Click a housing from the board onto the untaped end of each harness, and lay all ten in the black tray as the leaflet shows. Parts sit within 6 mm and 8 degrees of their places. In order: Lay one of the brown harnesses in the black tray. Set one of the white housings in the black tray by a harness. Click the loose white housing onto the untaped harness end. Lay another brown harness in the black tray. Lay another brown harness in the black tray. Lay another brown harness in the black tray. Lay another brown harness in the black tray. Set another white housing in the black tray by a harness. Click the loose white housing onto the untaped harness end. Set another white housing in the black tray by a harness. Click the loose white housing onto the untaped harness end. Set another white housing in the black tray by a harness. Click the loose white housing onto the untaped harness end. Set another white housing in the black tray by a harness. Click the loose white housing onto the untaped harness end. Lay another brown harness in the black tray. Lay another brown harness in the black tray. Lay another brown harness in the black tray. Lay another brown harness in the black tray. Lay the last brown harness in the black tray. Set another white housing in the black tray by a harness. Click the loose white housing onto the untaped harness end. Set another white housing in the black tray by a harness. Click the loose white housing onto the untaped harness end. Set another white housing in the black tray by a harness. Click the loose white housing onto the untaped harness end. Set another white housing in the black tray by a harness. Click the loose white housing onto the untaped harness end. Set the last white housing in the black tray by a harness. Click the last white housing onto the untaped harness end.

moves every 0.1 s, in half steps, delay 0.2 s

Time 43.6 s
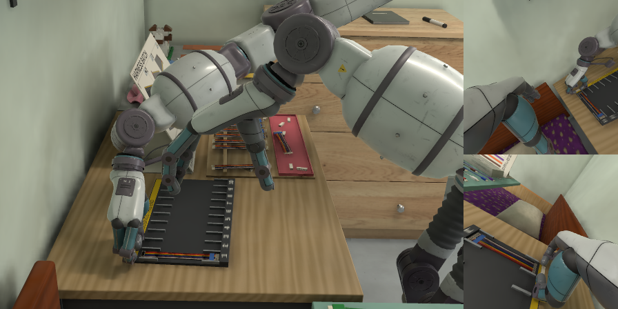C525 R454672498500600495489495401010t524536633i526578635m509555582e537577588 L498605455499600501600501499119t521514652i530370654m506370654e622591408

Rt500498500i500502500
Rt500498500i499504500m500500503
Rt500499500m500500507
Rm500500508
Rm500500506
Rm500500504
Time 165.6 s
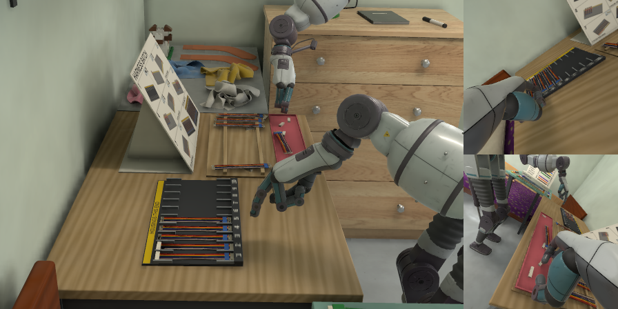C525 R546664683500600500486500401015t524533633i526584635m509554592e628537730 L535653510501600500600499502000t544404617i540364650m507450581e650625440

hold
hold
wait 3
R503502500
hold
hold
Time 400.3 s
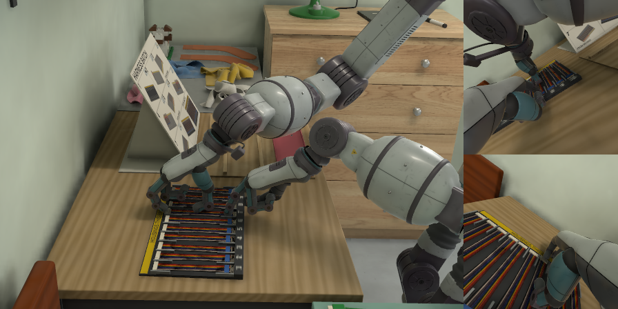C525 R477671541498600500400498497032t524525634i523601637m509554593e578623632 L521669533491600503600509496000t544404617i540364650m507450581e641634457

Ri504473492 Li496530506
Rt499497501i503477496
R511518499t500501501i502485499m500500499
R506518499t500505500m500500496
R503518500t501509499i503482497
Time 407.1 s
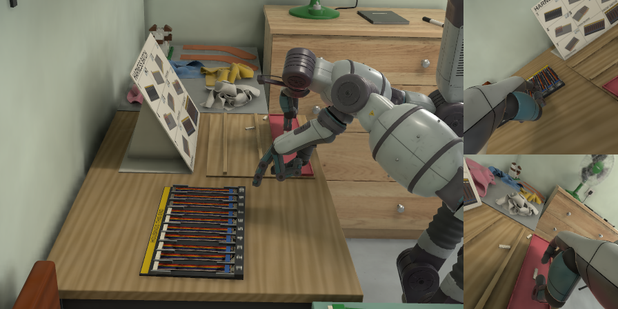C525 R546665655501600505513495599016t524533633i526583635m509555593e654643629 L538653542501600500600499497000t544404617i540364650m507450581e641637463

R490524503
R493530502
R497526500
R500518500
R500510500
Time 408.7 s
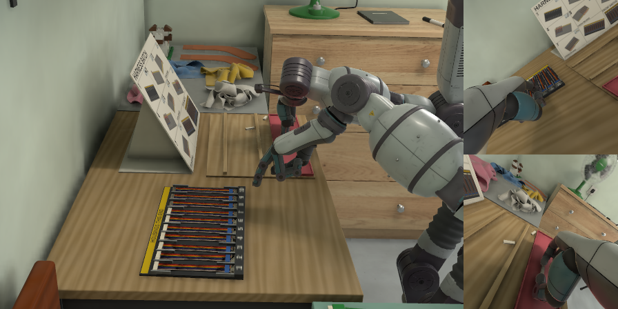C525 R545671655501600505513495599010t524535633i527578635m509555592e654643628 L538653542501600500600499497000t544404617i540364650m507450581e641637463

Rm500500496
Rm500500496
R500496500i501496499m500500496
R500478500
R500460497500498500500m500500497e490500513
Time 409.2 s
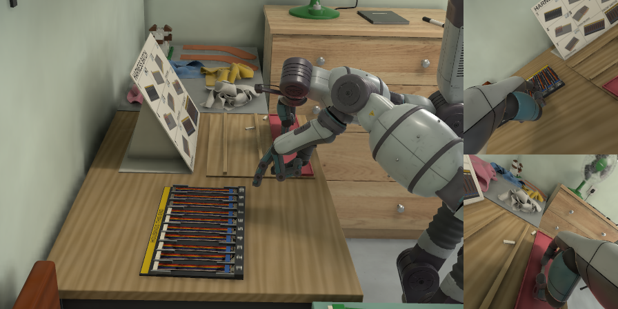C525 R545671655501600505513495599010t524536633i526578635m509554586e654643628 L538653542501600500600499497000t544404617i540364650m507450581e641637463

R489448484500486500500e487498523
R475450468500472500500m500501498e485498529
R454466442498450499500e486494535
R439488422500434497500e488492541
R432500412498426499500e486490547
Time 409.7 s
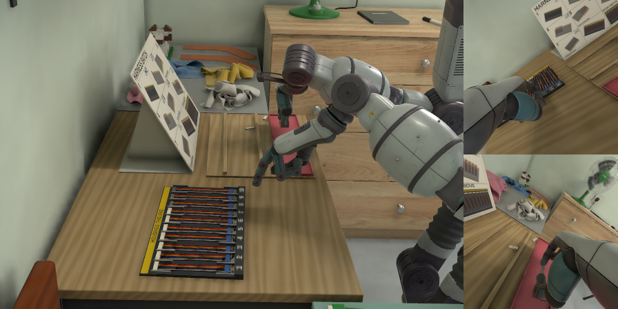C525 R541661651500600505499495600010t524536633i527578636m509555582e652643632 L538653542501600500600499497000t544404617i540364650m507450581e641637463

R432504409498424499500e482490549
R432502409497422500500e477488553
R432500409497422500500e468486554
R430502410497422500500e461484553
R430502410496424502500e454482553
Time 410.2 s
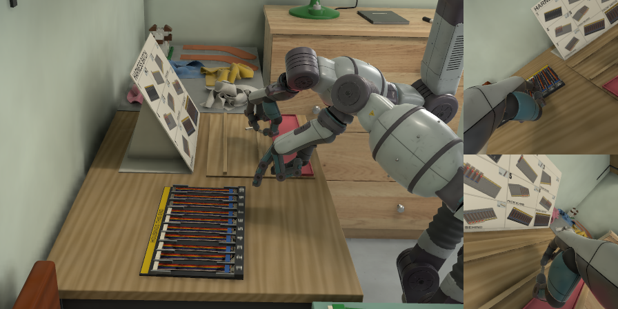C525 R524660628499600506437495578010t524536633i527578636m509555581e646641644 L538653542500600500600500497000t544404617i540364650m507450581e641637463

R430500410496424502500e444478553
R432500412496422502500
R430500410496422502500
R430502410496424502500
R429500412496424502500
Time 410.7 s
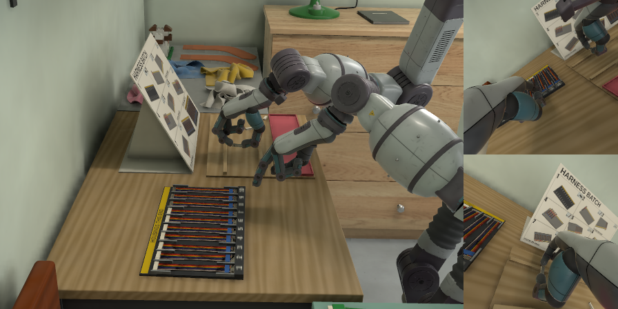C525 R506660605496600506402495520010t524536633i527578636m509555581e631636657 L538653542500600500600500497000t544404617i540364650m507450581e641637463

R429500412496422499500
R429500412496422499500
R430500410494424501500
R429500412494424501500
R429500412494424501500
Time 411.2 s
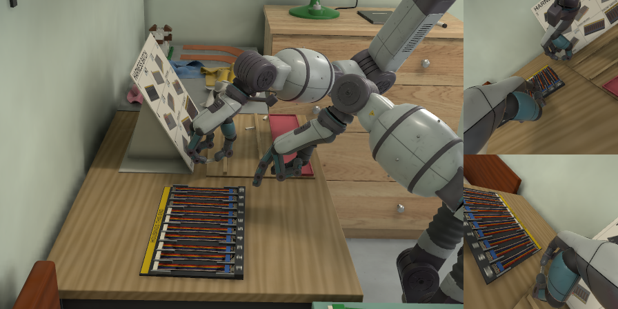C525 R488661581494600503412497453010t524536633i527578636m509555581e605626664 L538653542500600500600500497000t544404617i540364650m507450581e641637463

R426498412496424502500
R427500411496424502500
R431506413496428499500
R439514422496436499500
R459522448497458500500
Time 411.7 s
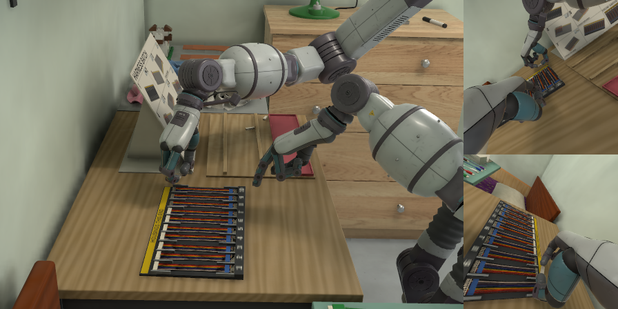C525 R471661558493600498461496408010t524536633i527578636m509555581e574613655 L538653542500600500600500497000t544404617i540364650m507450581e641637464

R481526475499480502500
R496522495
R498512499499498502500
R498506499
hold
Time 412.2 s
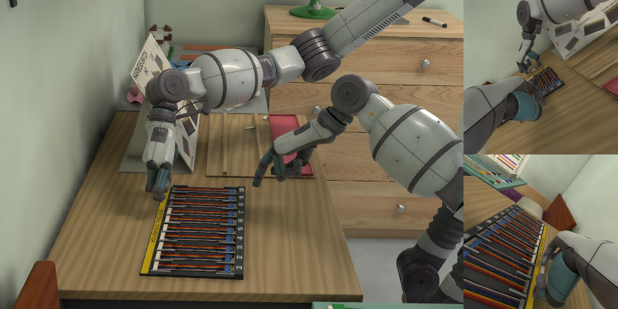C525 R464667549495600495486495401010t524536633i527578636m509555581e560607639 L538653542501600500600499497000t544404617i540364650m507450581e641637463

hold
hold
hold
hold
Rt501503499i500496498
R500508500500498500500
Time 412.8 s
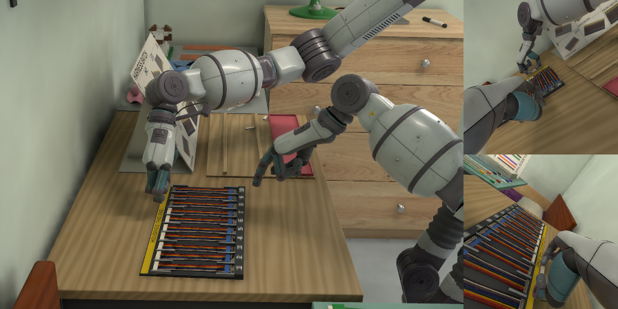C525 R463667549494600495487494401010t524536633i527578636m509555581e560607639 L538653542501600500600499497000t544404617i540364650m507450581e641637463

R502522501
R503528500500498500500
R503520500500498500500
R500508500
hold
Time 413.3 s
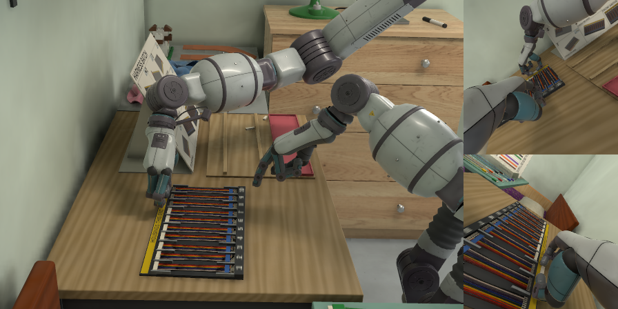C525 R464671549494600495488494401010t525536633i526578635m509555581e560608638 L538653542501600500600499497000t544404617i540364650m507450581e641637463

hold
R500500500
hold
Rt500502499i500498499
Rt500501500i500499500
Rt500499500i500501500
hold
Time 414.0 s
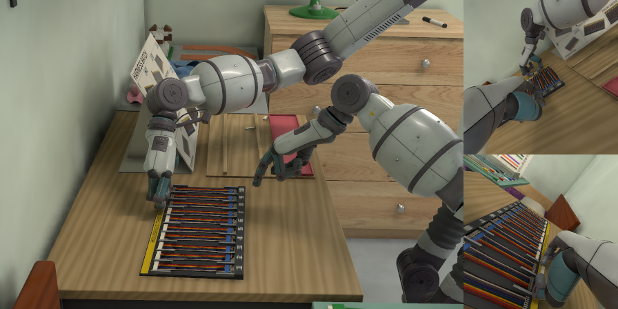C525 R464672549494600495489494401010t525536633i526578635m509555581e560608637 L538653542501600500600499497000t544404617i540364650m507450581e641637463

Rt500498500i500502500
Rt500497500i500505500m500499505
Rt500499500m500500507
Rm500500508
Rm500500506
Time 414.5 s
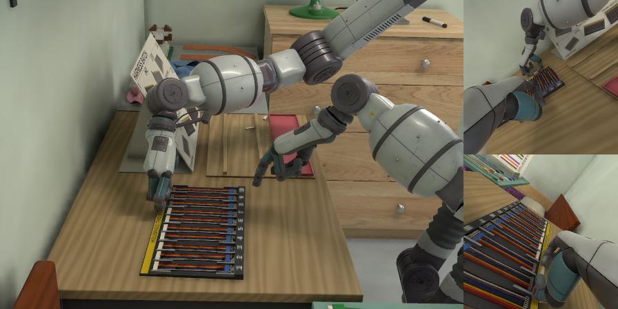C525 R464672549494600495489494401014t525533633i526580636m509555583e560608637 L538653542501600500600499497000t544404617i540364650m507450581e641637463

Rm500500504
hold
Rm500500501
Rm500500501
Rt499499500i499501500
hold
Rt500499500
R497500500500500503500
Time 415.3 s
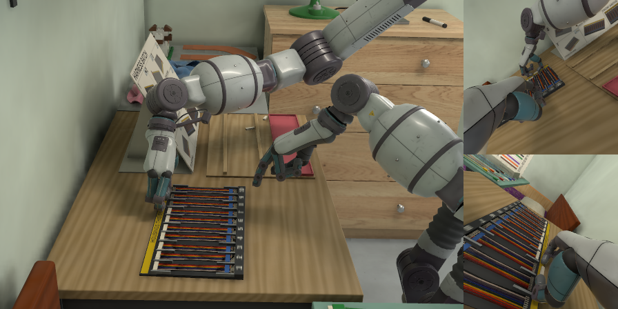C525 R464672549494600495489494401016t524533633i526584636m509555593e560608637 L538653542501600500600499497000t544404617i540364650m507450581e641637463

R496500499
R494500498499502504500
R494500498501502506500
R496500499501502506500
R497500500
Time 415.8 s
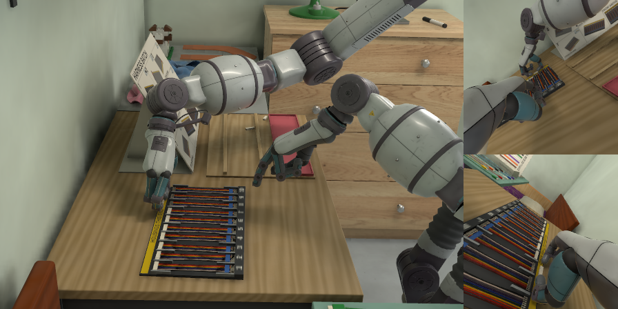C525 R463672548492600495488494401016t524532633i525584636m509555593e560608637 L538653542501600500600499497000t544404617i540364650m507450581e641637463

hold
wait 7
R500500497
hold
hold
hold
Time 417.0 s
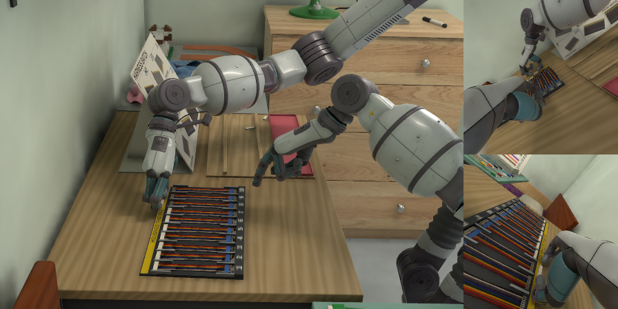C525 R462672548490599495488494401016t524532633i525584636m509555593e561609638 L538653542501600500600499497000t544404617i540364650m507450581e641637463

hold
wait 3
R500500503
R501500506
hold
hold
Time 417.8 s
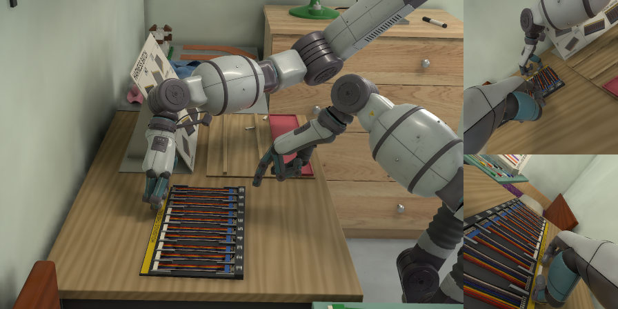C525 R462672549490599495488494401016t524532633i525584636m509555593e561609638 L538653542501600500600499497000t544404617i540364650m507450581e641637463

R500500500
hold
R500498500 L497502500503500500500
R500488500 L480508500510500500500
R500478500500504500500t500498500i500501500 L460518497518500499500
R503482500500522500500t500495500i500505500 L435530493528498499500
R506494499501540496500t500494500i499506499 L425538492536498500500e488494483
